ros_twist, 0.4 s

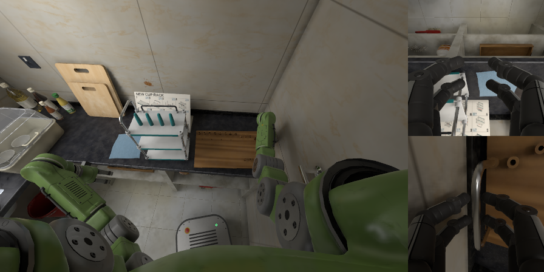R 526 -518 118, -7 -39 -92, 16 90 -39, 16, tips 19 -15 147, 18 16 147, -18 17 146, -18 -16 147. L 397 433 247, 22 -5 -97, 26 96 1, 32, tips 18 24 146, 18 -24 147, -18 -24 146, -18 24 146. Base. Camera 105 -12 895, 57 -9 -81, -16 -99 0

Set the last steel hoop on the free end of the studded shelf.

right_twist: {linear: {x: 0.000, y: 0.000, z: 0.000}, angular: {x: 0.00, y: 0.00, z: 0.00}}
right_gripper: {position: 0.000}
right_thumb: {thumb_x: 0.000, thumb_y: 0.018, thumb_z: -0.006}
right_index: {index_x: 0.000, index_y: -0.023, index_z: -0.008}
right_middle: {middle_x: 0.000, middle_y: -0.019, middle_z: -0.006}
right_ring: {ring_x: 0.000, ring_y: 0.020, ring_z: -0.006}
left_twist: {linear: {x: 0.000, y: 0.000, z: 0.000}, angular: {x: 0.00, y: 0.00, z: 0.00}}
left_gripper: {position: 0.032}
left_thumb: {thumb_x: 0.000, thumb_y: 0.000, thumb_z: 0.000}
left_index: {index_x: 0.000, index_y: 0.000, index_z: 0.000}
left_middle: {middle_x: 0.000, middle_y: 0.000, middle_z: 0.000}
left_ring: {ring_x: 0.000, ring_y: 0.000, ring_z: 0.000}
cmd_vel: {linear: {x: 0.000, y: 0.000}, angular: {z: 0.000}}
